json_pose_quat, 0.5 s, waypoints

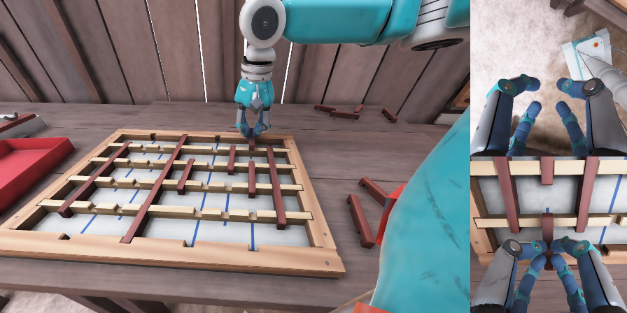R 386 -346 64, 5 -4 -100, 100 -3 5, 12, tips 0 -12 122, 13 0 122, 0 13 123, -14 0 123. L 389 303 226, -1 0 -100, 41 -91 0, 31, tips 0 22 123, 22 0 123, 0 -22 123, -22 0 123. Base. Head -43 38. Camera 139 -59 275, 58 -54 -61, -68 -73 0
{"right": {"position": [0.386, -0.346, 0.064], "rotation": [0.032, 0.718, 0.695, 0.005], "gripper": 0.012, "thumb": [0.000, -0.012, 0.122], "index": [0.013, 0.000, 0.122], "middle": [0.000, 0.013, 0.123], "ring": [-0.014, 0.000, 0.123]}, "left": {"position": [0.389, 0.303, 0.226], "rotation": [0.000, -0.978, -0.209, 0.005], "gripper": 0.031, "thumb": [0.000, 0.022, 0.123], "index": [0.022, 0.000, 0.123], "middle": [0.000, -0.022, 0.123], "ring": [-0.022, 0.000, 0.123]}, "base": [0.000, 0.000, 0.000], "head": [-0.752, 0.658]}

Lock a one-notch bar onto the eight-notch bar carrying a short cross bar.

{"right": {"position": [0.385, -0.345, 0.045], "rotation": [0.032, 0.719, 0.695, 0.003], "gripper": 0.000, "thumb": [0.000, 0.011, 0.106], "index": [-0.020, 0.000, 0.095], "middle": [0.000, -0.020, 0.095], "ring": [0.020, 0.000, 0.095]}, "left": {"thumb": [0.000, 0.023, 0.123], "index": [0.023, 0.000, 0.123]}}
